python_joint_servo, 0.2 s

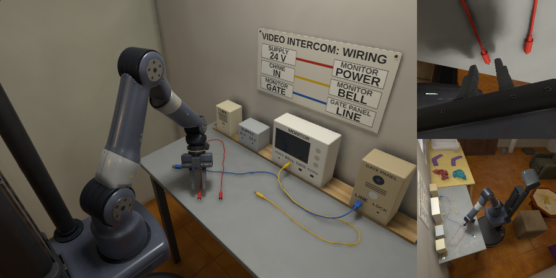R joints -16 40 101 -16 64 159, 374 31 45, -32 -35 -88, 73 -68 0, 30. Torso joints 472. Base. Camera -36 -611 768, 49 66 -56, 77 -64 -8
arm.servo_j([-0.275, 0.707, 1.763, -0.281, 1.116, 2.774])
arm.gripper.move(0.030)
torso.move(0.472)
base.move(0.000, 0.000, 0.000)

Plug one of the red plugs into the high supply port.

arm.servo_j([-0.266, 0.723, 1.781, -0.286, 1.084, 2.785])
